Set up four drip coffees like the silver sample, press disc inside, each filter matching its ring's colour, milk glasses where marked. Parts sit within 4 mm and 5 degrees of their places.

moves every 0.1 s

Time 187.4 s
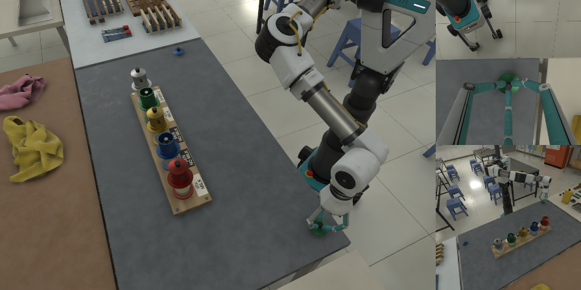C551 R571706340500600500486500401011t500488698i511506699m490506699e536600418

R496484505t500506498i491494497m509496497
R486473513t500505498i492495497m508496497
R473465523t500505499m507496498
R460463533i493496497m506497498e463472535
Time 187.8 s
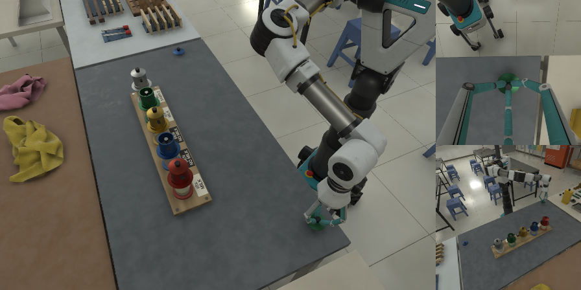C551 R569701342500600500486500401012t500488698i511506699m490506699e532596422

R452464539t500504499
R449467542i494496498m506497498
R448469544
R447471544m505497498e466480553
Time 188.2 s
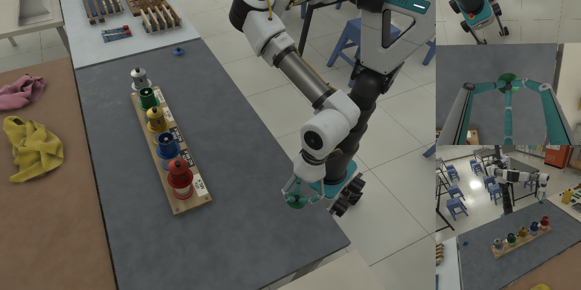C551 R551689356500600499486499401012t500487699i511506699m490506699e518588438

R447473545e470482552
R446474545e473483554
R446475545e476484556
R446475545
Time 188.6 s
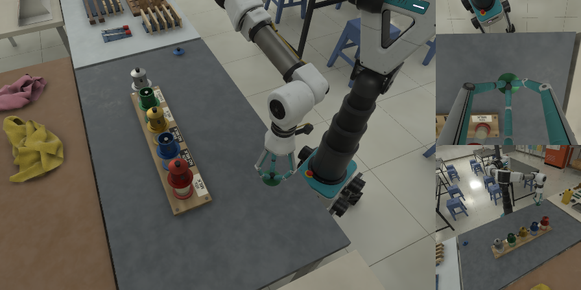C551 R536682369500600499486499401012t500487699i511506699m490506699e509582456

R446476545
R445477545
R445478545e488493554
R445479545e491493553
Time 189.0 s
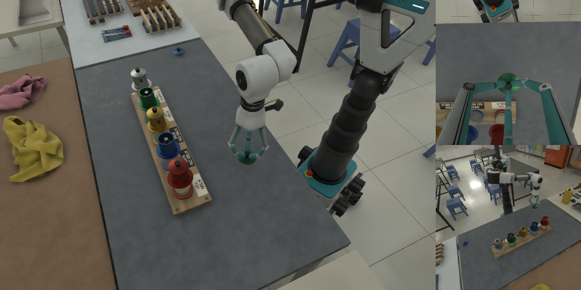C551 R515674385500600499486499401012t500487699i511506699m490506699e504579474

R445479546
R445480546
R444481546
R444481546e499501544
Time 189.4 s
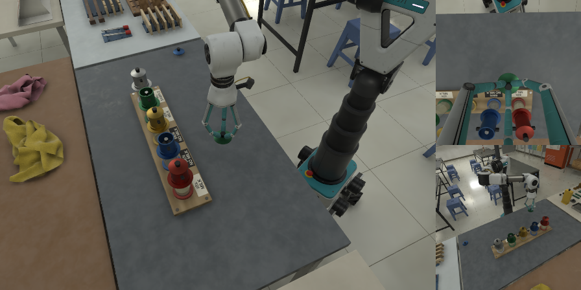C551 R497668400500600500486500401012t500487699i511506699m490506699e502578491

R444481546e501500542
R445482546e502500537
R444484546e503502535
R444485546e503503530
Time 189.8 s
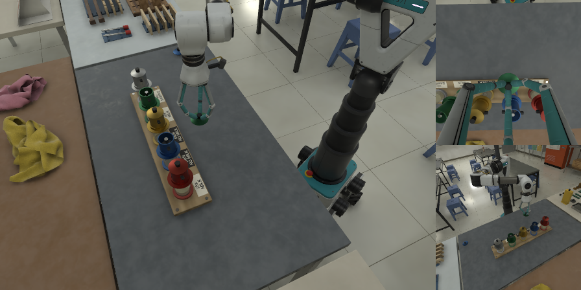C551 R481663414500600499486500401012t500487699i511506699m490506699e503578504

R444486547e503503526
R444486547
R444487547
R443489547
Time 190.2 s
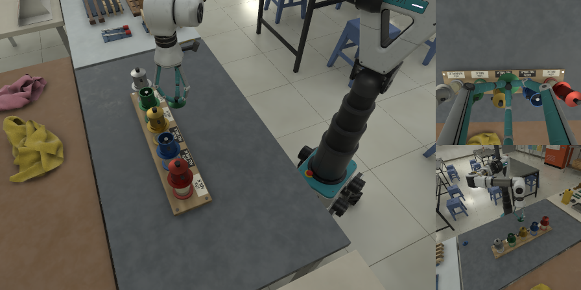C551 R460658431500600500486500401012t500487699i511506699m490506699e504579512

R443492547
R443496547e500504503
R444501546e500504499
R452508541e498505494
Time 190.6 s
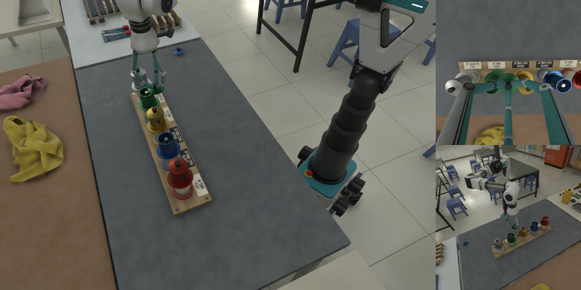C551 R444657444501600500486500401012t500487699i511506699m490506699e504580515

R464515531
R478517520
R489514510
R497508504
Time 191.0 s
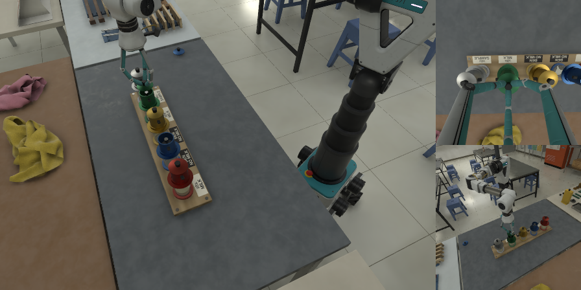C551 R432662454501600500486500401012t500487699i511506699m490506699e504582513

hold
hold
hold
hold
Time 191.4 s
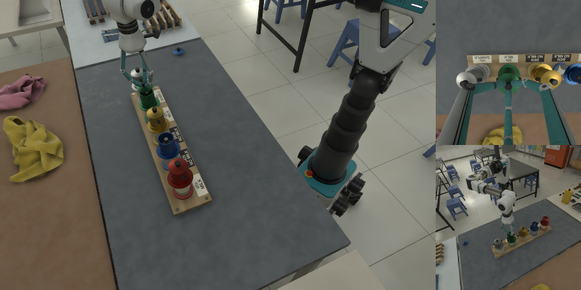C551 R431663455500600500486500401012t500487699i511506699m490506699e503583513

hold
hold
R503497500
hold
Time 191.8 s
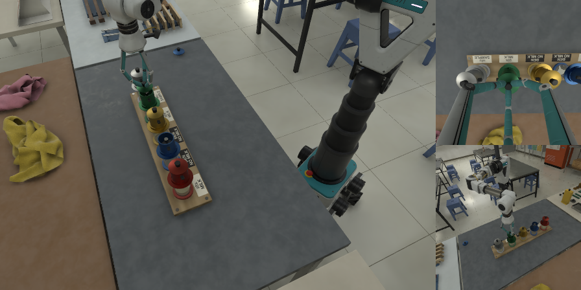C551 R431663455500600500486500401012t500487699i511506699m490506699e503583513

hold
hold
hold
R502503499501500504500
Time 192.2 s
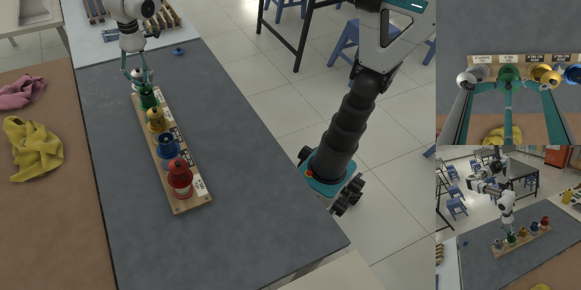C551 R431663455500600500486500401012t500487699i511506699m490506699e504583513

R503508499502500507500
R504511499503500509500
R505509499502500508500
R505506499i494495498m504497499
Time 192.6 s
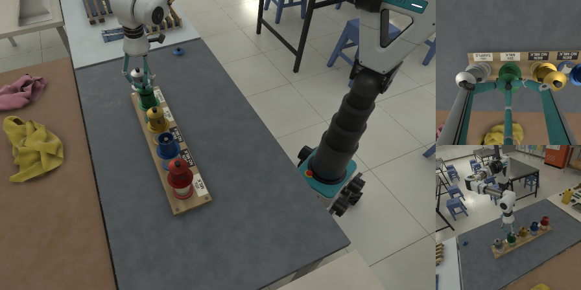C551 R431666455492600503486501401012t500487699i511506699m490506699e504584516

R505503499
R504501499500500500500
R503500499499500497500
R501500500499500495500
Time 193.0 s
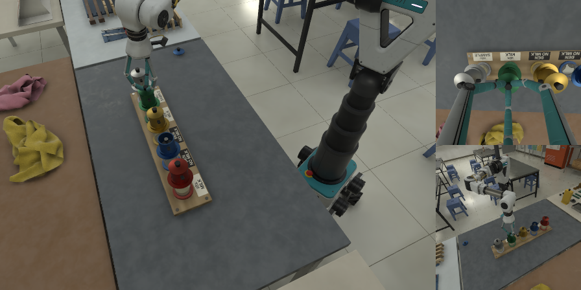C551 R432668454491600503486501401012t500487699i511506699m489506699e504584517

R500501501498500494500
R499502501498500494500
R499501501498500494500
R500500500
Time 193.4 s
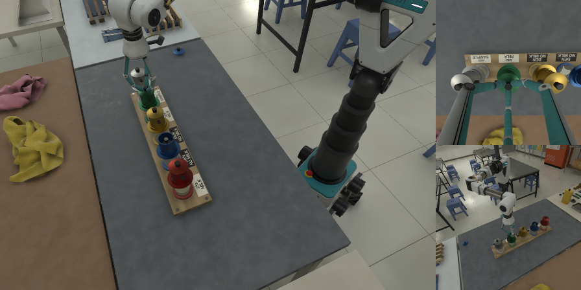C551 R431669455498600500486500401012t500487699i511506699m489506699e504585514

hold
hold
hold
hold
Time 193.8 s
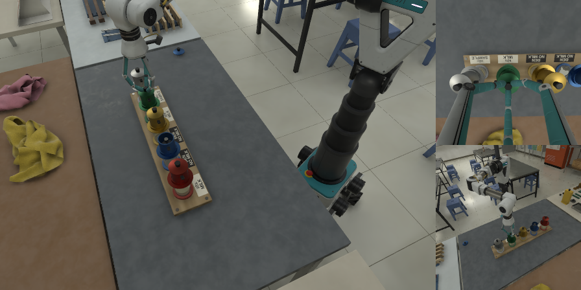C551 R431669454500600500486500401012t500487699i511506699m489506699e503585513

hold
R502499501
hold
hold
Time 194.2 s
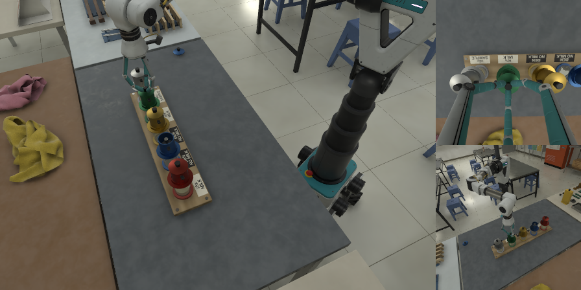C551 R431669454500600500486500401012t500487699i511506699m489506699e503585513

R501500501t500502499i497498499m503499499
Rt500499500i500500501m500500501
Ri501500500m499500500
R502498500t500498500i501501500m498501500
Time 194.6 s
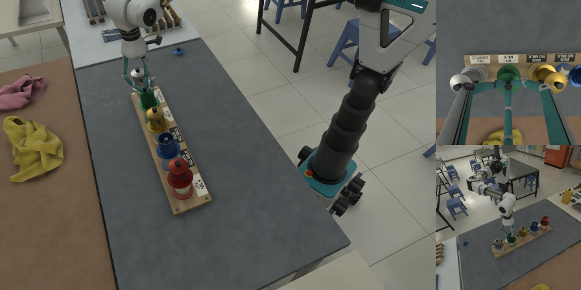C551 R431669455500600500486500401014t500486699i512506700m489506700e503585513

R502497500t500498500i502501499m498501499
R502494500t500497500i503502500m497502500
R502486501t500492500i508505500m492505500
R503478504t500490500i510506500m490506500
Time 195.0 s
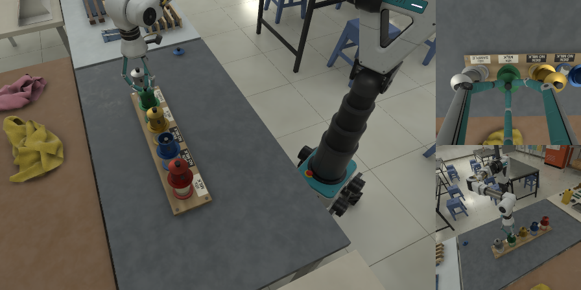C551 R431668455500600500486500401024t500481699i516509699m484508699e503585513

R505475518e503492513
R507477534
R509486552m499501500
R510496563
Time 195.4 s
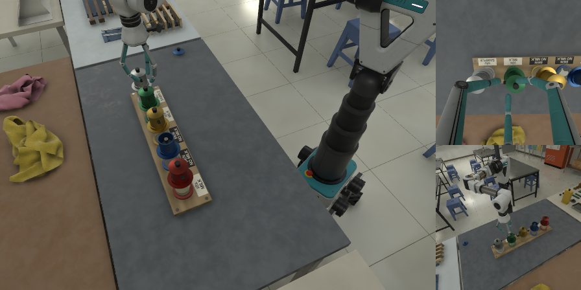C551 R432661461499600500486500401040t500474699i523513699m477513699e506583522

R510504569
R511510570
R511512570
R512515570
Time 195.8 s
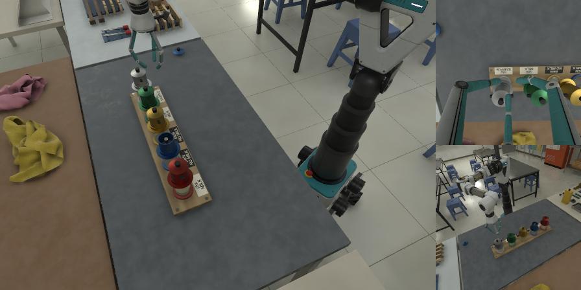C551 R435663483499600500486499401041t500474699i524513699m477513699e512588539

R511516570
R511518569
R511519568
R511520568
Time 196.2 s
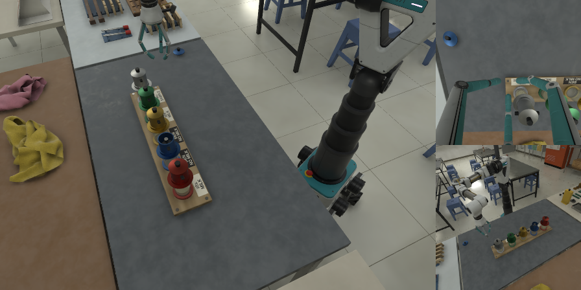C551 R438669505500600500486499401041t500474699i524513699m477513699e521594553

R511521568
R511522568e523514524
R511523568e521514522
R511524567e519514519
